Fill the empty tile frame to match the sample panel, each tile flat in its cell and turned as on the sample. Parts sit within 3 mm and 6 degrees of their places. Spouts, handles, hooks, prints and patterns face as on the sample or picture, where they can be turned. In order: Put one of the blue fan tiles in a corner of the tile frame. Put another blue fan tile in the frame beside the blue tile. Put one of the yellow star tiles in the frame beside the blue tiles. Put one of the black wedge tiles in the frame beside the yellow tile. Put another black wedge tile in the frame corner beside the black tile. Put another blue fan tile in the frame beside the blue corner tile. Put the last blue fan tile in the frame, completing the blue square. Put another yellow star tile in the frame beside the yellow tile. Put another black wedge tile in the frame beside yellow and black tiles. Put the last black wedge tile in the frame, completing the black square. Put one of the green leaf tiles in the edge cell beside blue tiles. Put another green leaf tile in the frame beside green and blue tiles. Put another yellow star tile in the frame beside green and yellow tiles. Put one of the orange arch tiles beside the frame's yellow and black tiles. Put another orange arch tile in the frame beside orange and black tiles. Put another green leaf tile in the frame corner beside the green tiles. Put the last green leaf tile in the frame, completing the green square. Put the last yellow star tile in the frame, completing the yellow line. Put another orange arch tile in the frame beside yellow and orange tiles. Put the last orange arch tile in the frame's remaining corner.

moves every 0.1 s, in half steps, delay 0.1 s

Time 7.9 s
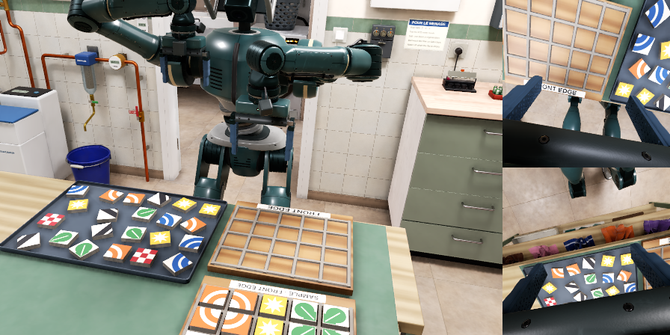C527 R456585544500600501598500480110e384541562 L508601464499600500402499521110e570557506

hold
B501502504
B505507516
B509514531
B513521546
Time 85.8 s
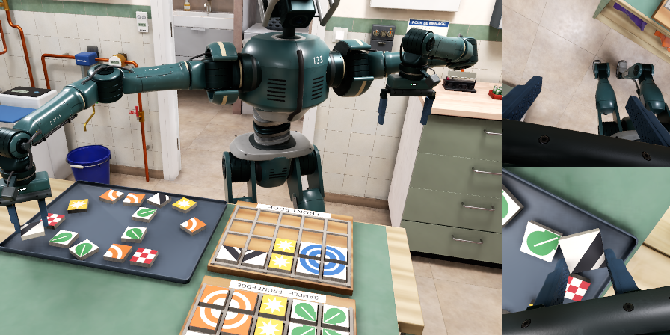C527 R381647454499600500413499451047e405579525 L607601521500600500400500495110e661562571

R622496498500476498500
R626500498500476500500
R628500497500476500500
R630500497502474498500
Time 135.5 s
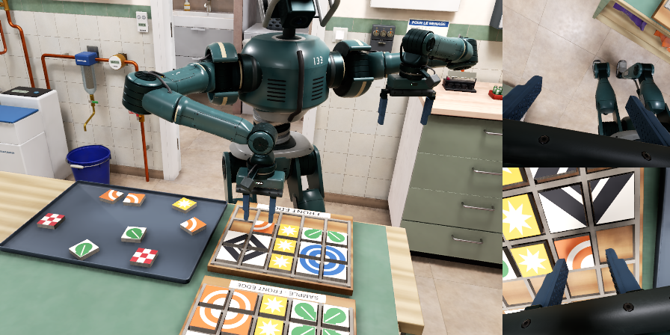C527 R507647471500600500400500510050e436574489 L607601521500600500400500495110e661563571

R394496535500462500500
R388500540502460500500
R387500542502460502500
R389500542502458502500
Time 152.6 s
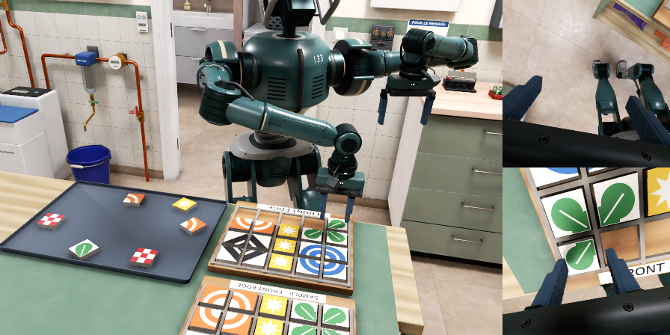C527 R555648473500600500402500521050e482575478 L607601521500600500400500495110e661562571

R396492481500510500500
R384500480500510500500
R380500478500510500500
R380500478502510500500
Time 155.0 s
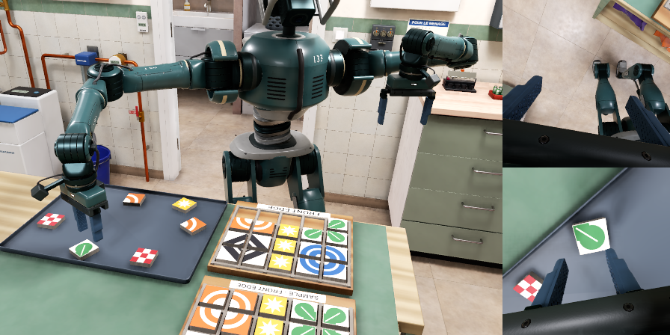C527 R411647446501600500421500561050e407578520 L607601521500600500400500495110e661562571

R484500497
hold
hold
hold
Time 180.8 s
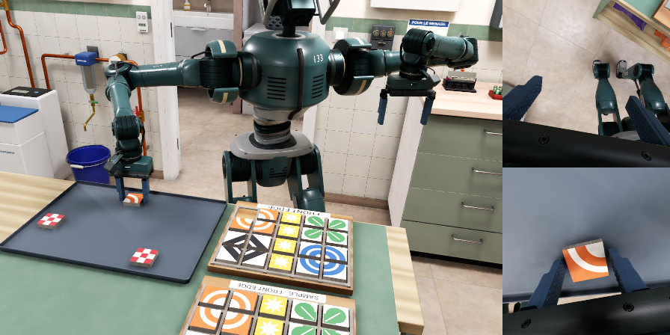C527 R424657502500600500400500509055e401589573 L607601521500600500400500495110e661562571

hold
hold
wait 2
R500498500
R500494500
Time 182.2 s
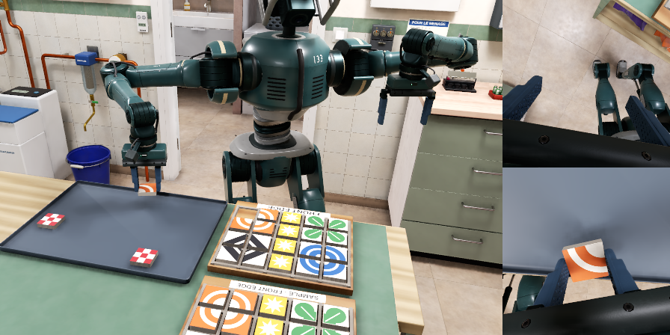C527 R441647499500600500403500477047e399587561 L607601521500600500400500495110e661562571

R624500472500436500500
R624500472500434498500
R624500472500434498500
R624500472500434498500
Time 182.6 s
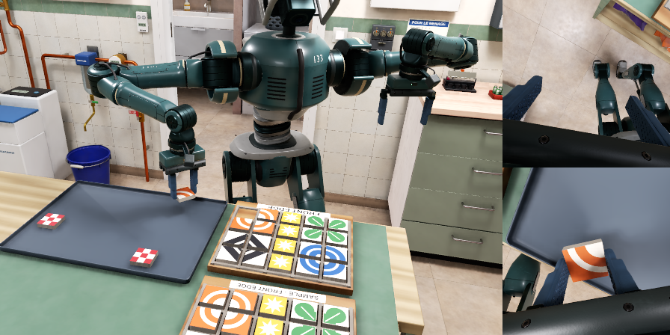C527 R467647493500600500424500435047e403580530 L607601521500600500400500495110e661562571

R626500471500434500500
R624500472500436498500e589470364
R615502474500440498500e593470386
R597502477500448498500
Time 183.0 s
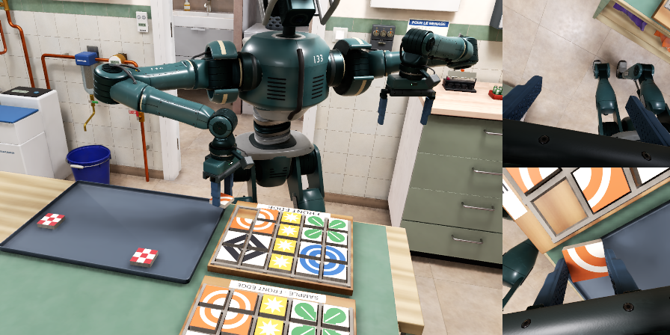C527 R492647488499600500462500407047e421573501 L607601521500600500400500495110e661562571

R571500483500464498500
R541500489500480498500
R516500495498490500500
hold
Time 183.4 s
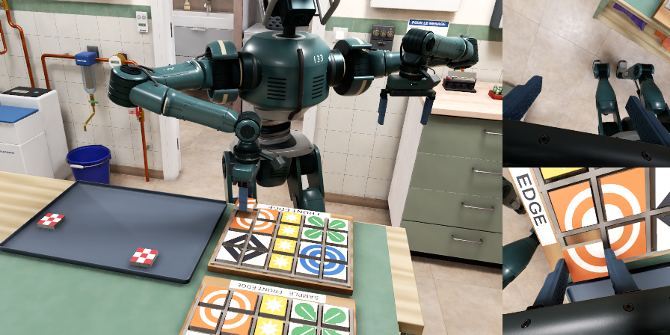C527 R502647486500600500480500402047e430572493 L607601521500600500400500495110e661562571

R500500500500500500500
hold
hold
R502510500
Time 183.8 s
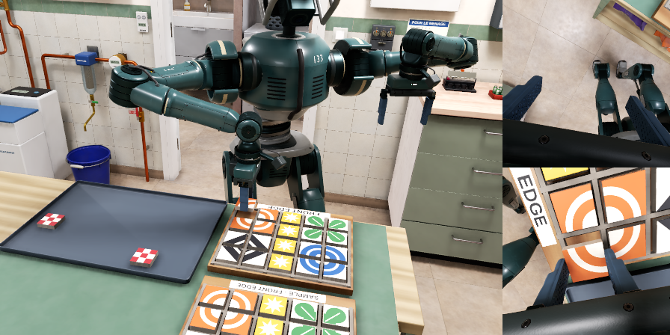C527 R502647486500600500480500402047e430572493 L607601521500600500400500495110e661562571

R504520500
R502526500
R500526500
R500520500
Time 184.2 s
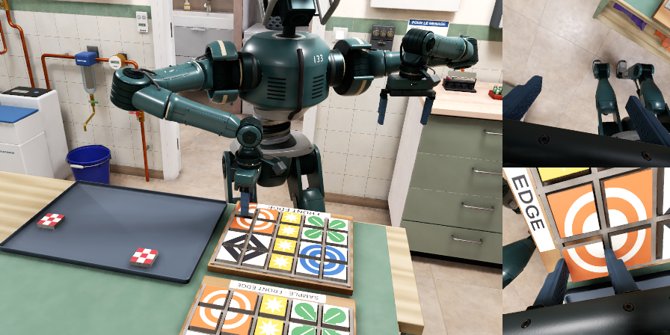C527 R503652486500600500480500402047e431574492 L607601521500600500400500495110e661562571

R500514500
hold
hold
R500502500500500500510
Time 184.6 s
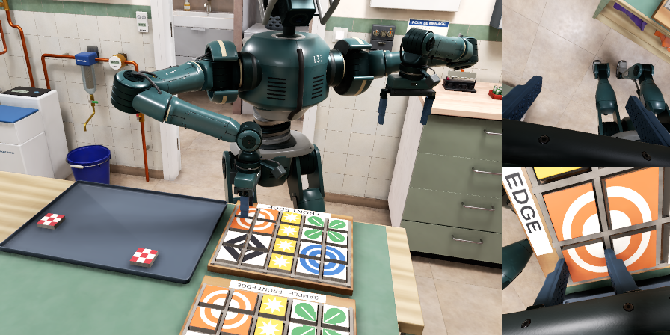C527 R503654486500600500480500402047e431575492 L607601521500600500400500495110e661562571

R500502500500500500503
hold
R500498500
R500494500
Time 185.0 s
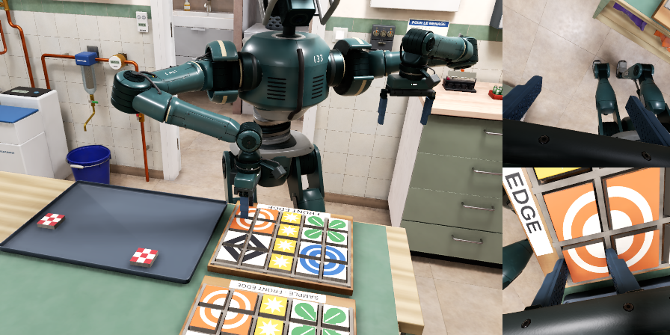C527 R503654486500600500480500402050e431575492 L607601521500600500400500495110e661562571

R500484500
R500474500
R502458498500498500500
R506444496500496500500
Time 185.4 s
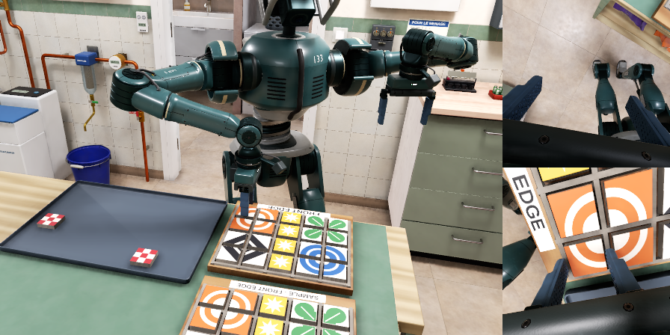C527 R503649486500600500481500402050e431573492 L607601521500600500400500495110e661562571

R515428489500490500500e506464500
R527420482500484500500e520458493
R542414469500474500500
R555410458500466500500
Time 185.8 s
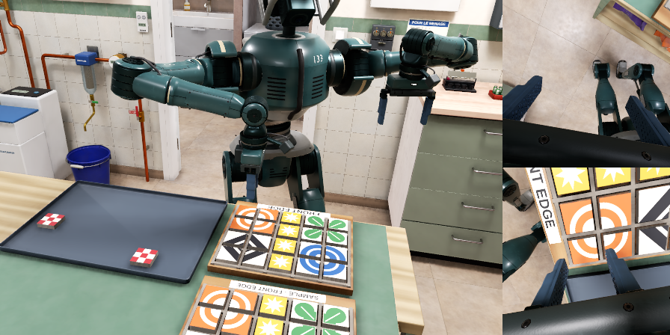C527 R507634483500600500489500401050e432567492 L607601521500600500400500495110e661562571

R565410450500460500500
R570412445500456500500
R574412443500452502500
R574414443500452500500
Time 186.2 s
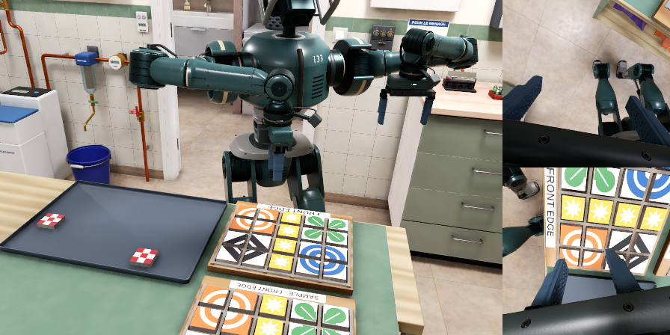C527 R523613470500600500524500403050e449558485 L607601521500600500400500495110e661562571

R567426449500456500500
R559438456500462500500e570472491
R546452465500470500500
R532466474500478500500
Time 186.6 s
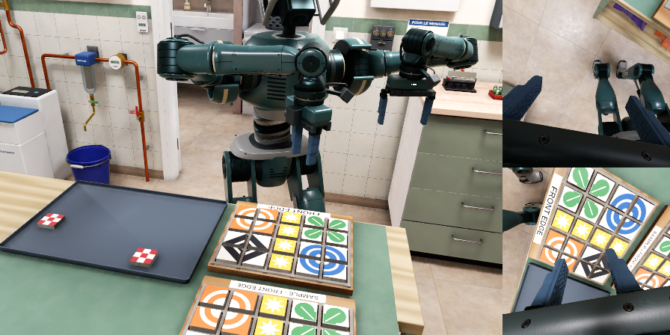C527 R536599461500600500550500414050e464552483 L607601521500600500400500495110e661562571

R517482485500488500500
R507492491
R502498498498498500500
hold
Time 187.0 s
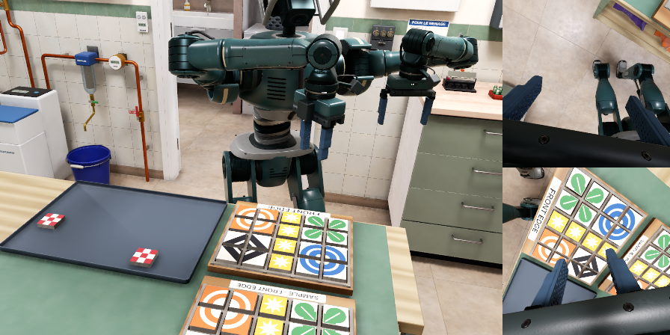C527 R538597459500600500555500417050e468551483 L607601521500600500400500495110e661562571

hold
hold
hold
hold
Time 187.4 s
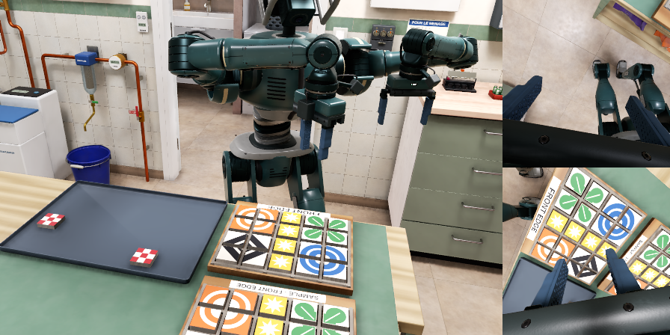C527 R538597459500600500556500417050e468551483 L607601521500600500400500495110e661562571

hold
hold
hold
hold
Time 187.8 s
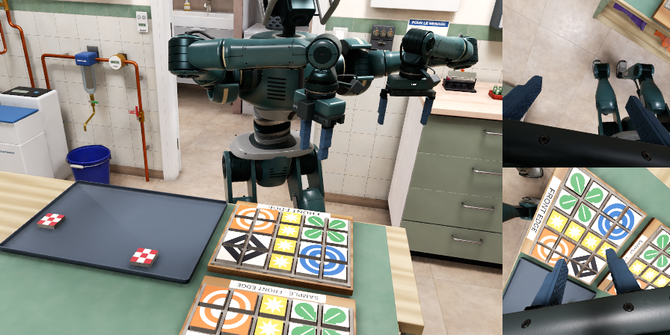C527 R538597459500600500556500417050e468551483 L607601521500600500400500495110e661562571

done
